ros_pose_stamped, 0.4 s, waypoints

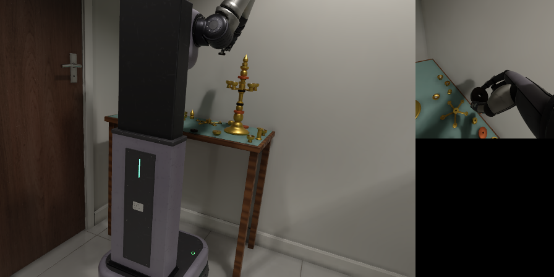R 489 -37 1159, -9 37 -93, 97 25 0, 20, tips 14 17 104, 13 61 105, 5 37 53, -8 36 47. Base. Camera -958 -555 1089, 90 34 -25, 38 -92 10
pose: {position: {x: 0.4893, y: -0.0367, z: 1.1593}, orientation: {x: -0.599, y: -0.777, z: -0.119, w: 0.151}}
gripper: {position: 0.0197}
thumb: {thumb_x: 0.0135, thumb_y: 0.0170, thumb_z: 0.1042}
index: {index_x: 0.0131, index_y: 0.0612, index_z: 0.1053}
middle: {middle_x: 0.0053, middle_y: 0.0375, middle_z: 0.0529}
ring: {ring_x: -0.0083, ring_y: 0.0359, ring_z: 0.0471}
base: {forward: 0.0000, left: 0.0000, turn_left: 0.000}

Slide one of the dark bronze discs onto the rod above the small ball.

pose: {position: {x: 0.4907, y: -0.0380, z: 1.1589}, orientation: {x: -0.599, y: -0.777, z: -0.117, w: 0.152}}
gripper: {position: 0.0049}
thumb: {thumb_x: 0.0152, thumb_y: 0.0326, thumb_z: 0.1003}
index: {index_x: 0.0150, index_y: 0.0463, index_z: 0.1021}
middle: {middle_x: 0.0053, middle_y: 0.0375, middle_z: 0.0528}
ring: {ring_x: -0.0083, ring_y: 0.0360, ring_z: 0.0471}
base: {forward: -0.0109, left: 0.0171, turn_left: 0.000}
